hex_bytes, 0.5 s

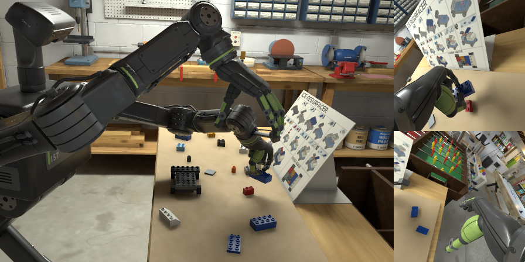R 113 227 691, 0 100 0, 97 0 -24, 96, tips 15 -12 123, 21 106 124, 4 106 125, -13 107 122, -28 104 102. L 219 484 1001, 1 100 0, -69 1 -72, 8, tips 18 -30 107, 18 -63 108, 6 -44 63, -10 -42 56, -22 -42 51. Base. Camera 563, 2 33 94, 100 -5 0

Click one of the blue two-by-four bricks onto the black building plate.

8047FE7FF8008008000008008008008008008008008008008008008008008008005CF97F7738037F9ED3FFF8038138148008008008007F4801800800800800800800800800800
